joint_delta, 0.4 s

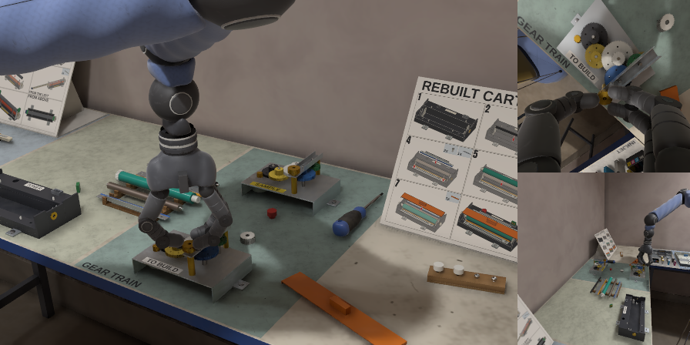R joints 115 53 -128 134 -67 -1 -167, 544 -295 94, 0 0 -100, 89 -46 0, 12, tips 0 -18 159, 15 15 161, -15 17 161. Torso joints 702. Base. Camera 30 -1209 727, 53 73 -44, 80 -60 -4

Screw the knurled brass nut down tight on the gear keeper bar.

R499500500502500495509498t500498499i500493499m500499499 B500500500
